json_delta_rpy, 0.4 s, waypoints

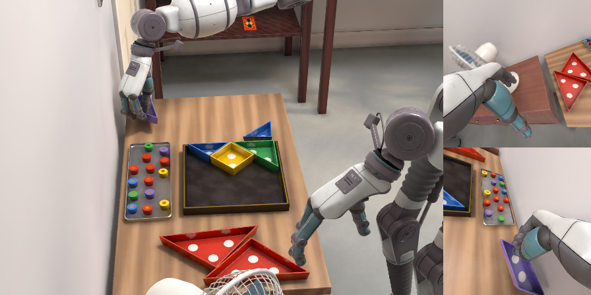R 700 -504 54, -12 -7 -99, 83 54 -14, 0, tips 21 49 153, 30 66 154, 6 68 154. L 591 317 247, 0 0 -100, -100 0 0, 119, tips 21 13 152, 30 -130 154, 6 -130 154. Base. Camera 1117 1041 1132, -31 -73 -61, -91 40 -1

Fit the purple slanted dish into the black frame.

{"right": {"position": {"x": -31.6, "y": 71.0, "z": 33.9}, "rotation": {"roll": 0.1, "pitch": 0.2, "yaw": -1.2}, "thumb": {"thumb_x": 3.1, "thumb_y": 23.7, "thumb_z": -9.0}, "index": {"index_x": -0.9, "index_y": -15.1, "index_z": -6.3}, "middle": {"middle_x": 0.4, "middle_y": -7.3, "middle_z": -3.3}}, "left": {"position": {"x": -0.7, "y": 0.0, "z": 0.0}, "thumb": {"thumb_x": -0.1, "thumb_y": 0.0, "thumb_z": 0.0}}, "base": {"forward": 0.0, "left": -0.1, "turn_left": 0.0}}
